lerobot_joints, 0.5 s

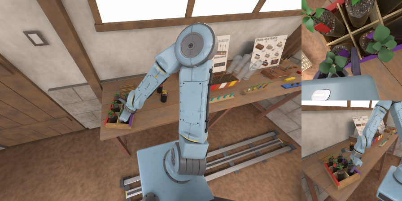R joints 16 29 55 139 69 -11 84, 393 245 86, 25 44 -86, 87 -49 0, 45. Torso joints 451. Camera 15 167 634, 62 -15 -77, -23 -97 0
{"j1.pos": 15.9, "j2.pos": 28.7, "j3.pos": 55.5, "j4.pos": 138.7, "j5.pos": 69.2, "j6.pos": -10.7, "j7.pos": 84.1, "grip.pos": 63, "t1.pos": 451.4}

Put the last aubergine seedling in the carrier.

{"j1.pos": 15.9, "j2.pos": 28.7, "j3.pos": 55.4, "j4.pos": 138.6, "j5.pos": 69.1, "j6.pos": -10.7, "j7.pos": 84.1, "grip.pos": 78, "t1.pos": 451.4}
